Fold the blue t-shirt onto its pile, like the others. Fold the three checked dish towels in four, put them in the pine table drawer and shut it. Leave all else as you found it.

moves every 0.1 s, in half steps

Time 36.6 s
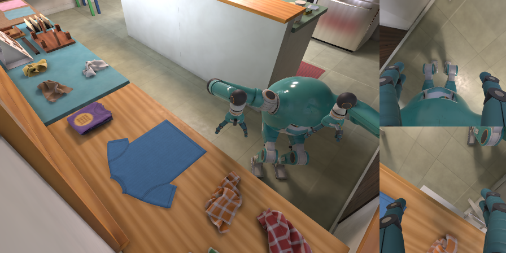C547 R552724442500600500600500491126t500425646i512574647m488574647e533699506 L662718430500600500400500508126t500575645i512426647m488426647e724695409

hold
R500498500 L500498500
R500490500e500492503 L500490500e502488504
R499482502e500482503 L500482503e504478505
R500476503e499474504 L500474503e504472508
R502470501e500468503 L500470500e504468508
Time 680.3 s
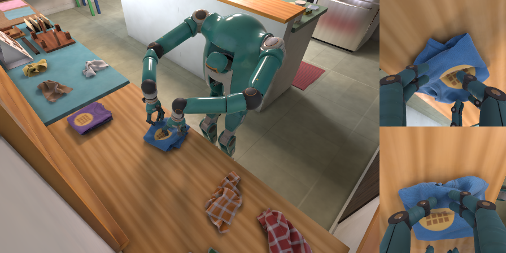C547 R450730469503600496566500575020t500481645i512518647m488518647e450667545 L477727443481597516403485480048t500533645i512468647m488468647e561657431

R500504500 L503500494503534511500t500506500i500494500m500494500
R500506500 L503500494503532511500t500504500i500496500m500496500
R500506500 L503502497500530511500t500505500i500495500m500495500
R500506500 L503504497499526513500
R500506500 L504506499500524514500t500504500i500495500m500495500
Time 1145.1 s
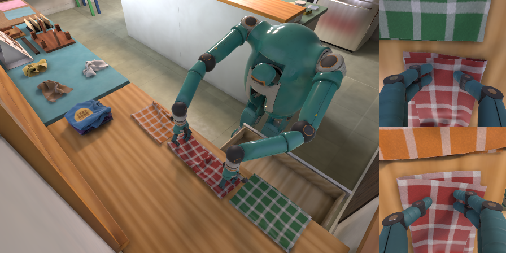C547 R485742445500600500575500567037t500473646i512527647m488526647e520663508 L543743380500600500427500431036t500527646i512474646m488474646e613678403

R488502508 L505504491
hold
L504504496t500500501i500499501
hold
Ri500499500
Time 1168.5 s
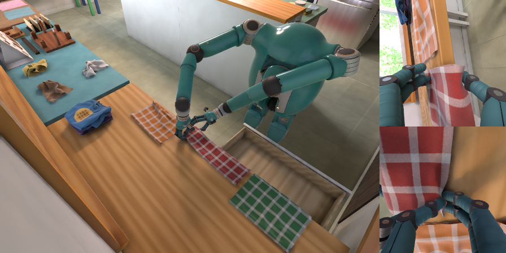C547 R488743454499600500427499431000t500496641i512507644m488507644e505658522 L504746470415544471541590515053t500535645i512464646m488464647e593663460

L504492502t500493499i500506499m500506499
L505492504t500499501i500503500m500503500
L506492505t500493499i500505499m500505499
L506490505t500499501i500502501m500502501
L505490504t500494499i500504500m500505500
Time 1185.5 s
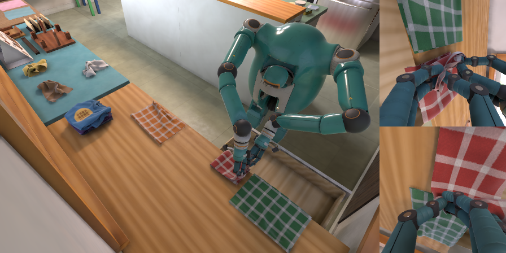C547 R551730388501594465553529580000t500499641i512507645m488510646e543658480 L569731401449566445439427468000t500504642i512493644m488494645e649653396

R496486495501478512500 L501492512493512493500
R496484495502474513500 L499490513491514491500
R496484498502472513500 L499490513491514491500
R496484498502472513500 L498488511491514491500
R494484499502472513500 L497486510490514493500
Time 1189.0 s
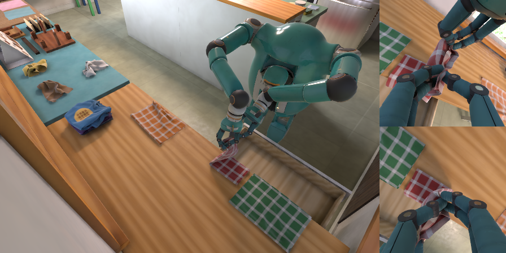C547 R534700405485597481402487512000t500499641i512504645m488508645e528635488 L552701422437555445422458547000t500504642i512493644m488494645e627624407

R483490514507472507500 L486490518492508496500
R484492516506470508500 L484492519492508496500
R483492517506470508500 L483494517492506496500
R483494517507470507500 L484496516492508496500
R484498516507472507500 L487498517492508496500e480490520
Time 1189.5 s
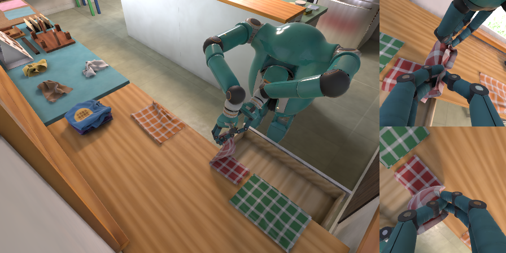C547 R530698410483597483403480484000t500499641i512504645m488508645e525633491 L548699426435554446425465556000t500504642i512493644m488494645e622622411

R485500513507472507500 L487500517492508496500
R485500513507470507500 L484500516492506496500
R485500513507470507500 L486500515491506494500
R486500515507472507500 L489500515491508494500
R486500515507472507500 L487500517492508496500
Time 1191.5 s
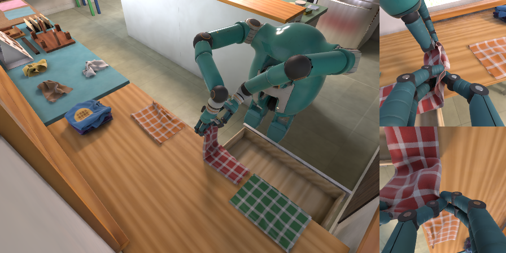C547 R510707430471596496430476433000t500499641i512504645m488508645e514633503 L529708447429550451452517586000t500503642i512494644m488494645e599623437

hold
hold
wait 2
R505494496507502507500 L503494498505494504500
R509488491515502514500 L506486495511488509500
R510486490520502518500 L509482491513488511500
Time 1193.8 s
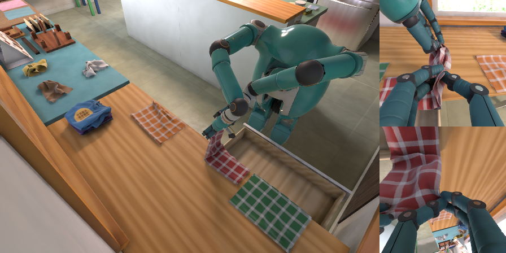C547 R519702422455588517432478430000t500499641i512504645m488508645e533632482 L537703438430547447439500580000t500503642i512494644m488494645e608623425

B504532500
B504533501
B505531501
B504528500
B503522500
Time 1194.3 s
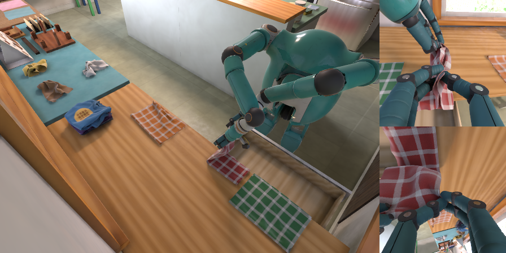C547 R531702408454587517432478430000t500499641i512504645m488508645e544632469 L549703425430547447439500580000t500503642i512494644m488494645e619623412

B502516500
B501509500
hold
hold
hold
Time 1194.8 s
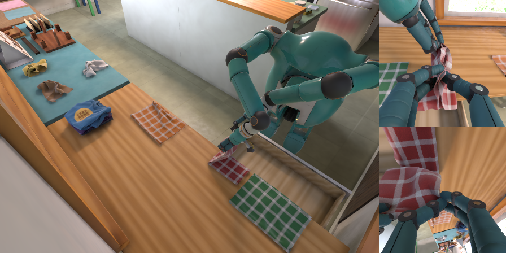C547 R534702405454587517432478430000t500499641i512504645m488508645e548632466 L552703422430547447439500580000t500503642i512494644m488494645e622623409

hold
hold
hold
hold
hold
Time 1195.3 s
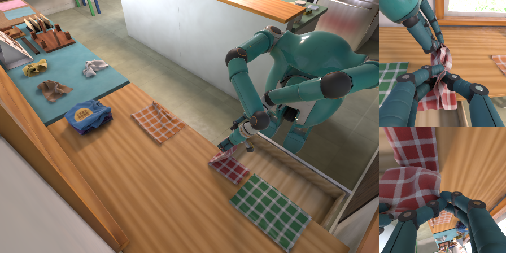C547 R533702405454587517432478430000t500499641i512504645m488508645e547632466 L551703422430547447439500580000t500503642i512494644m488494645e622623409

R500494500500500503500 L503492498506492508500
R502490499 L505492494513484515500
R503494498501500504500 L505498494518480514500
R505502497 L505504494518480514500
R505506497502500503500 L507508493518480514500
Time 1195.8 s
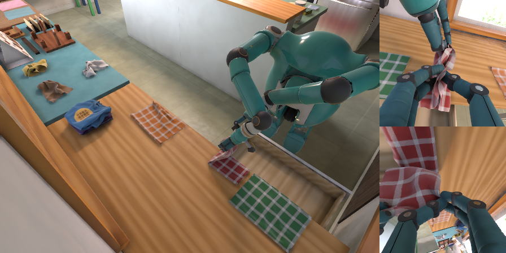C547 R534701405452586517433476430000t500499641i512504645m488508645e548632465 L553702420433546442429482568000t500503642i512494644m488495645e623626407

R505508497502500503500 L507508493519480516500
R507510495502498503500 L509510491517480517500
R507510495502498503500 L509512491516480516500
R507510495501500504500 L509512491518482514500
R507512495501500504500 L509512491518482514500
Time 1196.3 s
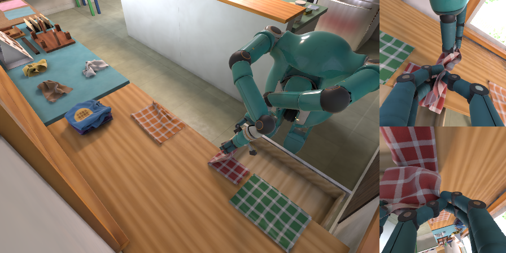C547 R536704403449584518434475429000t500499641i512504645m488508645e551634463 L555705418437547438422461549000t500503642i512494644m488495645e624634403

R507512493502500503500 L510514490518480514500
R507512493502500503500 L510514490518480514500
R507514493502500503500 L510514490519480516500e506522491
R507514493502500503500 L509514489517480517500i500518491
R509514491501500504500 L509516489516480516500
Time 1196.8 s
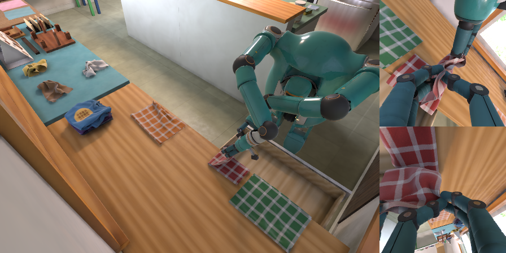C547 R538708401447582520434475429000t500499641i512504645m488508645e555637460 L558709415442549435422443527000t500503642i512493644m488495645e626641400

R509516491501500504500 L511520487516480516500e502516496
R509520491501498504500 L512522486516480516500e498506501
R509522491 L512524486516480516500e500512500
R512524489501500504500 L512526486516478516500e503514500
R512526486 L514528485515478514500e501512502
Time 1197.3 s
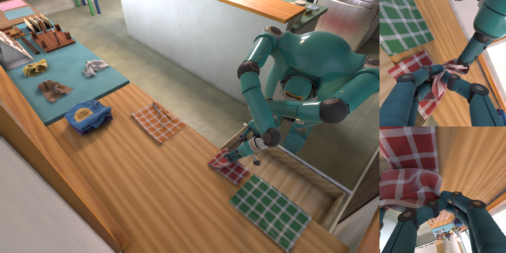C547 R540713399443580520436473429000t500499641i512504645m488508645e560642457 L561716411448551431429430502000t500503642i512493644m488496645e627645400

R512526486501500504500 L514528485515480514500e503514498
R512526489 L515528487515482514500e502516496
R507516493 L510518490510488510500e502508499
R500504497501500502500
hold
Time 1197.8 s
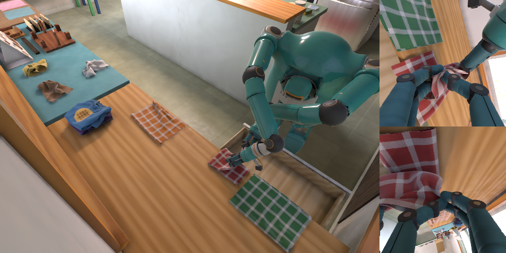C547 R542717397442579521436472429000t500499641i512504645m488508645e566646454 L564720408451552430436424489000t500503642i512493644m488496645e627647399

hold
hold
hold
R504508495498498501500 L505508497505494507500
R509518491 L511518492511486512500
R511524492 L513522488512484513500e505514494
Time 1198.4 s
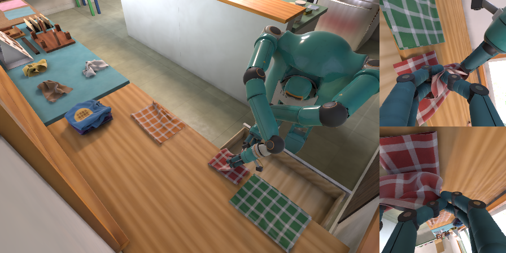C547 R543719396442579520437471428000t500499641i512504645m488508645e568648453 L565722408452553430439422483000t500504642i512493644m488496645e628649399

R510524490 L513522488512486513500e500500500
R509522491 L510520490512486513500e503506498
R507520493500498503500 L509520491512486513500e509518491
R507524493 L510522490511488512500
R506524491 L510522490510488510500
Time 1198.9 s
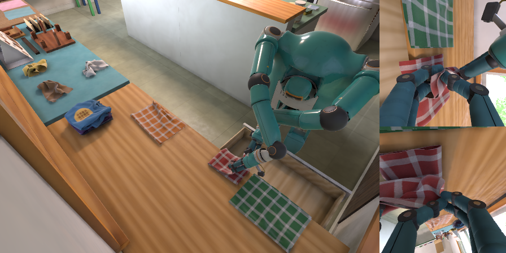C547 R545726394441578520437471428000t500499641i512504645m488508645e574654452 L568728405455555429452418467000t500504642i512493644m488496645e630653397

R507520490 L509520491509490509500e508514497
R506520491 L510522493509490509500e503508500
R506522491 L510522493508490511500e501506502
R505522494 L508522494507490510500e500508500
R502512496 L505512497e500504500
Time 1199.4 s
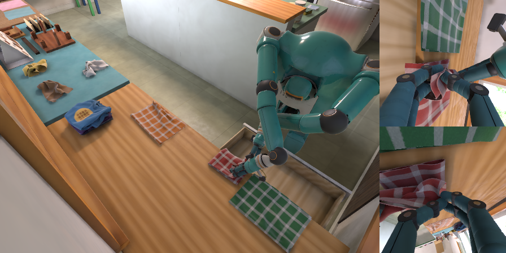C547 R547731391441578520437471428000t500499641i512504645m488508645e584662450 L570734402456555429464417457000t500504642i512493644m488496645e631656397

L503504500503498500500
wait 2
Rt500518489i500483490
Rt500511494i500489494m500486494
Rt500498501i500500499m500496499
Rt500488504i500508501m500505501
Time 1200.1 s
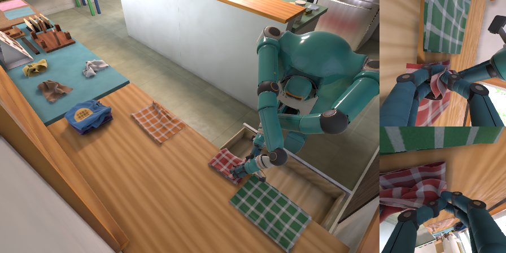C547 R548732391440578520437470428000t500498641i512505645m488508645e585662450 L570734402457556429465417456000t500504642i512493644m488496645e631656397

R499498498499500498500t500484504i500511501m500508501
Rt500486504m500507501
Rt500490502i500508501m500507501
R503500500t500495501m500505501
R503500500502500499500t500496500i500505500m500505500
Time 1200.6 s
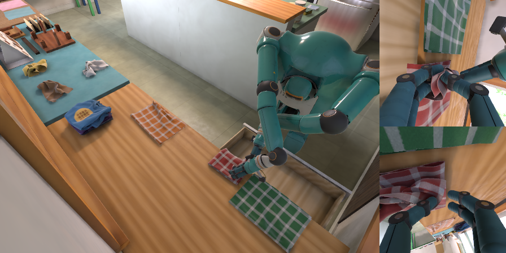C547 R547732391441578519437470428020t500480646i512517647m488517647e584662450 L570734402457556429465418456000t500503642i512493644m488496645e631656397

Ri500504500m500504500
Rt500496500i500505500m500505500
R498498501
R498492501
R501486502t500498500i500502500m500502500
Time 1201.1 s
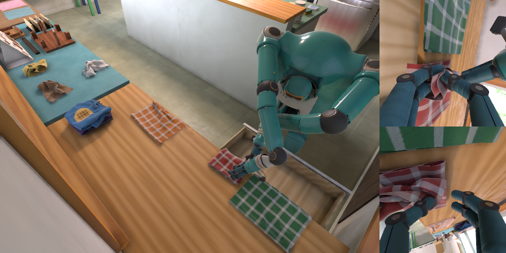C547 R547731391441578520437471428030t500476646i512523647m488523647e583661450 L570734402457556429465418456000t500503642i512493644m488496645e631656397

R504478502
R502470503i500502500m500502500
R502468503
R502470503499500498500t500499500
R496470505495504493500
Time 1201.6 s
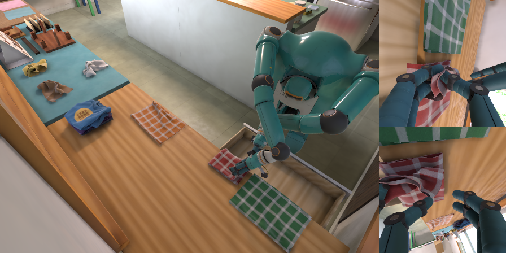C547 R548724392442579519437471428034t500474646i512525647m488525647e576653451 L570734402457556429465418456000t500503642i512493644m488496645e631656397

R489472508492508489500
R483472514488510487500
R476472522487510485500
R468472528487510485500
R465474530488510484500
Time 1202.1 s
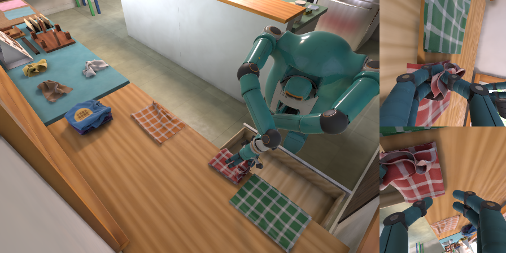C547 R543716396453587514428472437034t500474646i512525647m488525647e558643458 L570734402457556429465418456000t500503642i512493644m488496645e631656397

R460472534490510485500
R460474534488508487500
R475486523
R491496509498502497500
hold
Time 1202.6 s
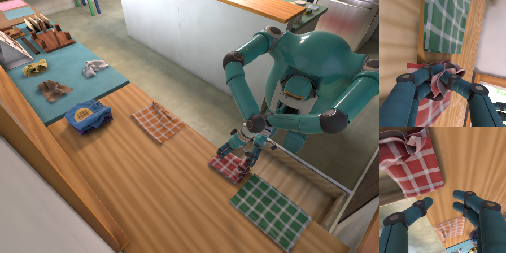C547 R536712403462592510422474443034t500474646i512525647m488525647e545638467 L570734402457556429465418456000t500503642i512493644m488496645e631656397

hold
hold
hold
hold
hold
R503502498493498490500
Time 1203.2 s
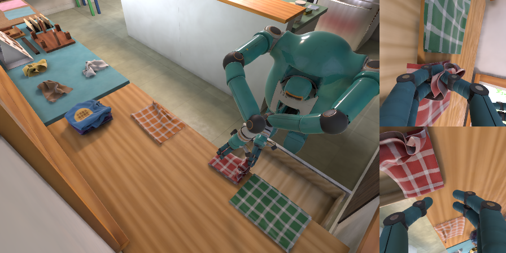C547 R536712403463592509422474443034t500474646i512525647m488525647e545638467 L570734402457556429465418456000t500503642i512493644m488496645e631656397

R505506497486494480500
R505506497484492477500
R507506495484492477500
R508506494483494476500
R508506494481494477500
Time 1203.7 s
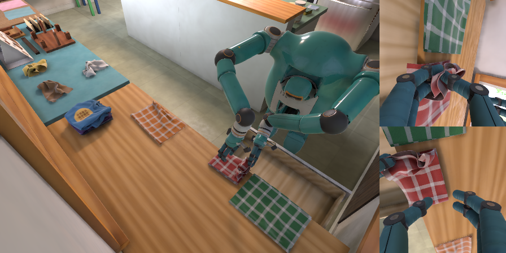C547 R539714401483598492421482442034t500474646i512525647m488525647e537639476 L570734402457556429465418456000t500503642i512493644m488496645e631656397

R507506495482494478500
R507506495484494477500
R507506495483492476500
R507506495482492478500
R502504496489496488500
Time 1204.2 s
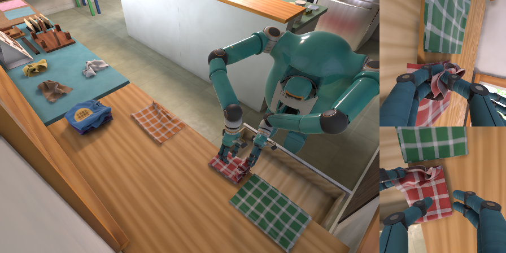C547 R541715399503597476422488439034t500474646i512525647m488525647e531644485 L570734402457556429465418456000t500503642i512493644m488496645e631656397

hold
hold
hold
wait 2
R501500502
R500498503
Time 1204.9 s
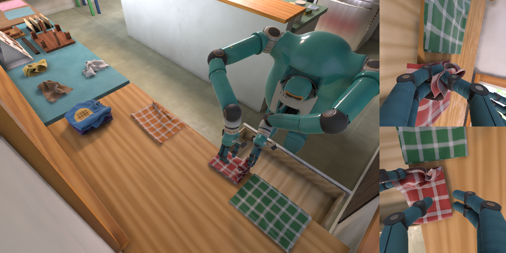C547 R541715399504597476422488439034t500474646i512525647m488525647e530645486 L570734402457556429465418456000t500503642i512493644m488496645e631656397

hold
hold
hold
R507500495500514497500
R512502489502528496500t500499500i500501500m500501500
R513502488504532495500
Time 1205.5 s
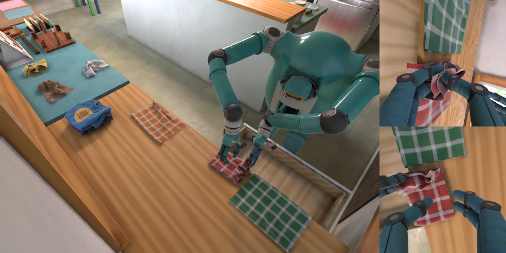C547 R542715398503597476416489447035t500474646i512525647m488525647e531645485 L570734402457556429465418456000t500503642i512493644m488496645e631656397

R513502488504532495500t500498500i500502500m500502500
R511502487504534495500
R511504487502534496500t500498500i500502500m500502500
R512504489502532496500
R512504489502532496500t500498500i500502500m500502500
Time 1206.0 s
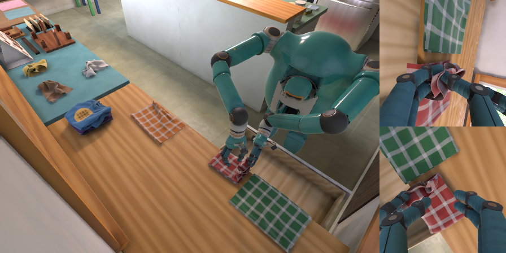C547 R545716395500598478403495475040t500471646i512528647m488528647e534645480 L570734402457556429465418456000t500503642i512493644m488496645e631656397

R510502490504532495500
R510504490504532495500
R510506490501532494500m500501500
R510506490502532496500t500499500i500501500m500502500
R510506490502532496500
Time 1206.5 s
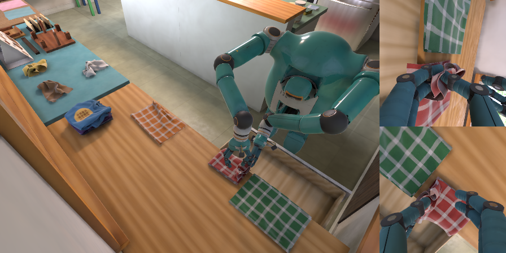C547 R548717393498598481400500506043t500470646i512529647m488530647e537646476 L570734402457556429465418456000t500503642i512493644m488496645e631656397

R507504490502532496500m500501500
R509506491502532496500
R509506491501532494500t500499500i500501500
R507508493499532496500
R509510491499532496500t500499500i500501500m500501500
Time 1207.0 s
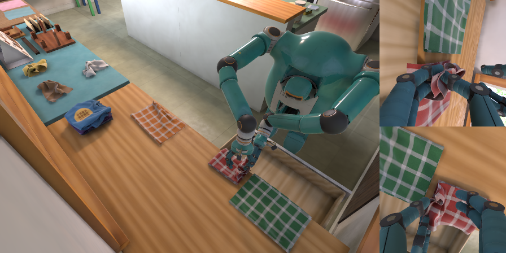C547 R550719390497598482407504535045t500469646i512530647m488530647e540647472 L570734402457556429465418456000t500503642i512493644m488496645e631656397

R509510491499532496500
R507510493500532497500
R507512493502532496500
R507512493499530496500t500499500i500501500m500501500
R505512494499530496500
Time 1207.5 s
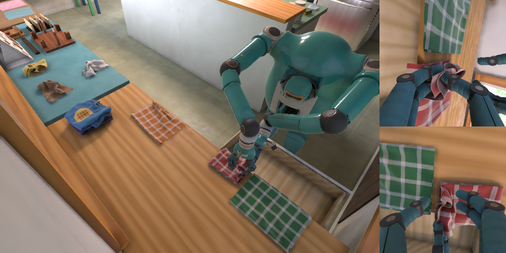C547 R552722388496598483422507562046t500468646i512531647m488531647e543648469 L570734402457556429465418456000t500503642i512493644m488496645e631656397

R507512495500530497500
R503508498500518497500
hold
R500500500500502500500
hold
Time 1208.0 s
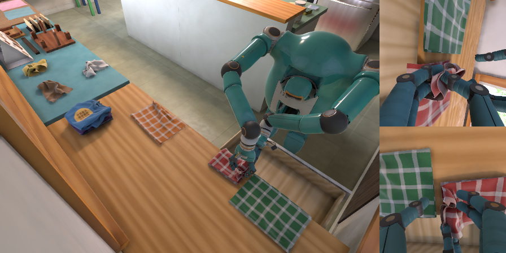C547 R553724387495599484432509572047t500467646i512531647m488532647e545650468 L570734402457556429465418456000t500503642i512493644m488496645e631656397

hold
hold
R501512502500498500500
R501524502
R500528503503498500500
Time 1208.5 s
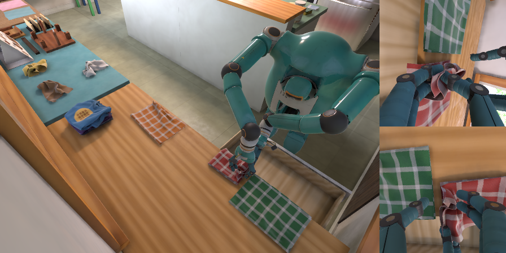C547 R553727388495599484431508572047t500467646i512531647m488532647e545651468 L570734402457556429465418456000t500503642i512493644m488496645e631656397

R501522502
R501522502
R500524500
R500524500
R502522499t500501500m500499500
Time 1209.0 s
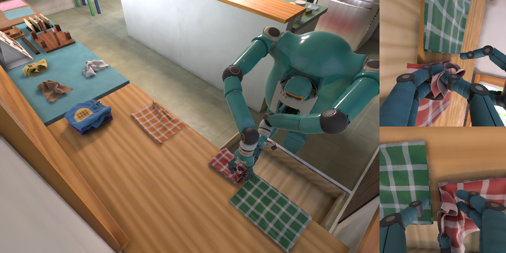C547 R553733388495599485431507572047t500467646i512531647m488532647e547655467 L570734402457556429465418456000t500503642i512493644m488496645e631656397

R500516497
R499510498
R500506500
hold
R500500500
Rt500501500i500499500m500499500
Rt500507498i500495499m500495499
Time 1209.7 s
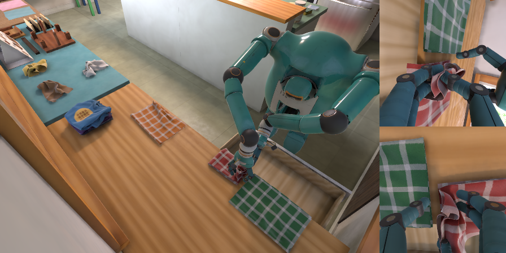C547 R553735388495599485431507572046t500468646i512531647m488531647e547656467 L570734402457556429465418456000t500503642i512493644m488496645e631656397

Rt500504500i500496500m500496500
Rt500506499i500496499m500496499
Rt500515496i500488497m500488497
Rt500504499i500497499m500497499
Rt500509497i500492498m500492498
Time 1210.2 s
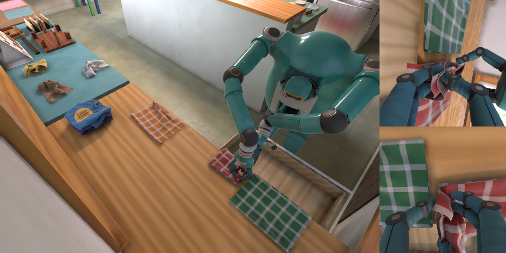C547 R553735387495599485431507572023t500482643i512521645m488521645e547656467 L570734402457556429465418456000t500503642i512493644m488496645e631656397

Rt500497502i500502502m500502502
Rt500504500i500497500m500497500
Rt500513495i500489497m500490497
Rt500525487i500479492m500479492
Rt500520491i500483494m500483494
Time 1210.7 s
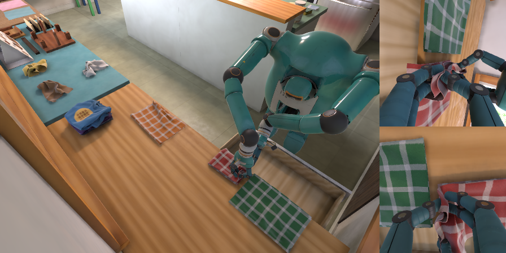C547 R553735387495599485431507572000t500495638i512510642m488510642e547656467 L570734402457556429465418456000t500503642i512493644m488496645e631656397

Rt500510497i500490498m500490498
Rt500507498i500493498m500492498
Rt500510497i500490497m500490497
Rt500512494i500488495m500487495
Rt500514493i500486494m500485494
Rt500517491i500484493m500483493
Rt500517490i500483493m500483492
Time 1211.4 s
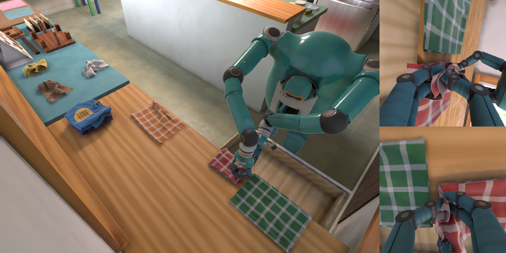C547 R553735387495599485431507572000t500496640i512509644m488510644e547656467 L570734402457556429465418456000t500503642i512493644m488496645e631656397

Rt500518489i500483492m500482491
Ri500483492
Rt500519489
Ri500483492m500482492
hold
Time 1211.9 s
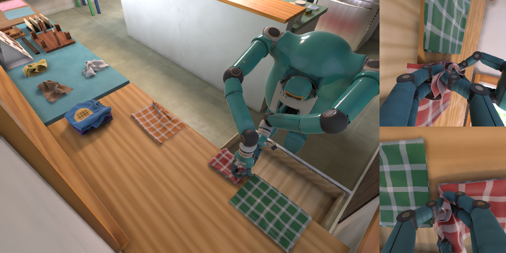C547 R553735388495599485431507572000t500498641i512509645m488509645e548656467 L570734402457556429465418456000t500503642i512493644m488496645e631656397

Ri500482491
Rm500481491
Rt500519489
hold
Ri500481491
Rt500519488m500480490
hold
L498500501499502498500
R496494505 L496494505493510493500
R490488510 L493486507486516488500
R487482512 L491480509484520484500
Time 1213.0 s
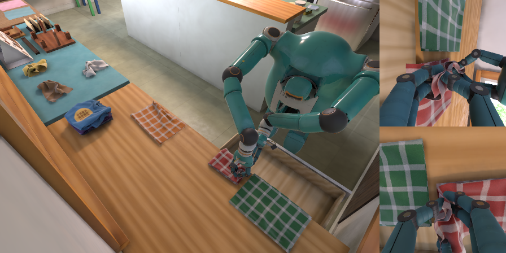C547 R552734388495599485431507572000t500498641i512509645m488509645e546655468 L569733403455555429458417463000t500504642i512493644m488496645e629654398

R488484511 L493482510486520483500
R488484511 L493482510486520483500
R487484512 L491482511483520483500
R487482512 L489480513483520483500
R485480513503502500500 L489480513484520482500
